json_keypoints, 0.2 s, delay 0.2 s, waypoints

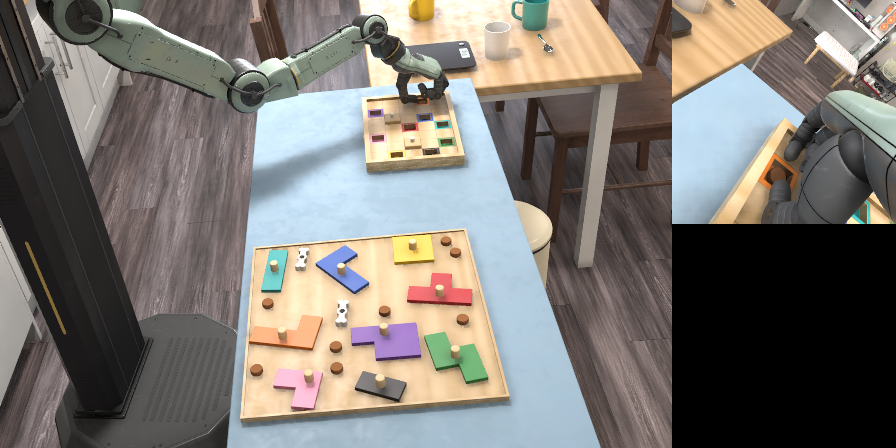R 715 437 821, 2 1 -100, 98 21 3, 14, tips 22 33 129, 23 79 131, 8 52 90, -13 48 80. Base. Camera 747 -1364 1848, -13 78 -61, 99 9 -9
{"arm": {"points": [711.7, 436.0, 941.4, 698.1, 433.7, 821.0, 731.1, 440.7, 821.9], "thumb": [22.3, 32.8, 128.8], "index": [23.2, 79.3, 130.7], "middle": [8.0, 52.1, 89.6], "ring": [-13.4, 48.2, 79.5]}, "base": [0.0, 0.0, 0.000]}

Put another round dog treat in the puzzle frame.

{"arm": {"points": [712.6, 436.1, 951.2, 698.1, 433.0, 830.9, 731.3, 439.7, 831.6], "thumb": [22.3, 31.9, 128.8], "index": [23.3, 78.4, 130.6], "middle": [8.0, 52.1, 89.7], "ring": [-13.5, 48.5, 79.2]}, "base": [0.0, 0.0, -0.001]}
